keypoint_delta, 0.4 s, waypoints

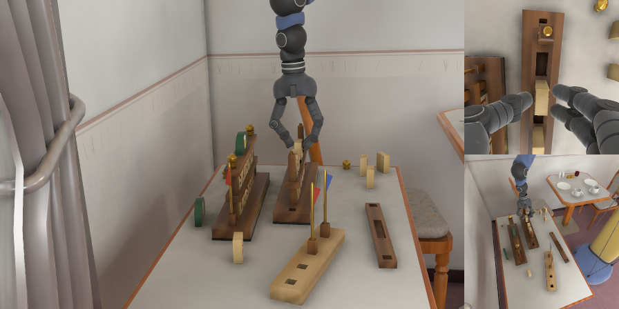R 155 404 1423, 5 100 -1, 98 -6 -20, 25, tips 0 -24 176, 15 23 179, -15 23 179. Base. Camera 541, -1 29 96, 100 5 0

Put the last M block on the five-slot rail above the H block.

R534460514503500498495501500t500500500i500500500m500500500 B499500500
